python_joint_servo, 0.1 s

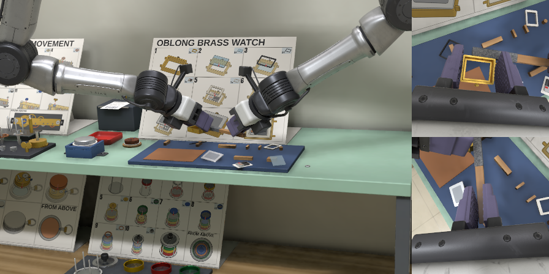R joints 34 45 -113 110 129 30 90, 241 -90 937, 40 71 -58, 88 -48 1, 11. L joints 1 28 -72 106 141 45 66, 280 17 937, 70 -41 -59, -51 -86 0, 45. Torso joints 612. Base. Camera -1285 -562 1331, 91 33 -25, 33 -94 -5
right.servo_j([0.594, 0.783, -1.964, 1.921, 2.243, 0.521, 1.576])
right.gripper.move(0.011)
left.servo_j([0.021, 0.497, -1.249, 1.857, 2.468, 0.790, 1.152])
left.gripper.move(0.045)
torso.move(0.612)
base.move(0.000, 0.000, 0.000)

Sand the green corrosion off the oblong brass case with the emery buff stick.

right.servo_j([0.619, 0.752, -1.982, 1.907, 2.262, 0.528, 1.581])
right.gripper.move(0.000)
left.servo_j([0.021, 0.498, -1.246, 1.853, 2.464, 0.788, 1.156])
left.gripper.move(0.035)
torso.move(0.614)
base.move(0.000, 0.000, 0.001)
